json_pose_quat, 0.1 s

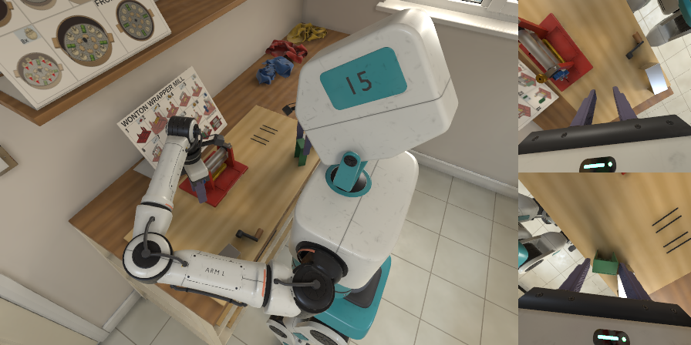R 302 -333 969, 0 -1 -100, 71 -71 0, 69. L 459 98 1049, 1 0 -100, -88 48 -1, 41. Base. Camera 33 453 1773, 33 -55 -77, -86 -51 0
{"right": {"position": [0.302, -0.333, 0.969], "rotation": [0.002, 0.924, 0.383, -0.003], "gripper": 0.069}, "left": {"position": [0.459, 0.098, 1.049], "rotation": [0.002, -0.512, 0.859, -0.002], "gripper": 0.041}, "base": [0.000, 0.000, 0.000]}

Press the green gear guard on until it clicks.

{"right": {"position": [0.303, -0.333, 0.966], "rotation": [0.002, 0.924, 0.383, -0.002]}}
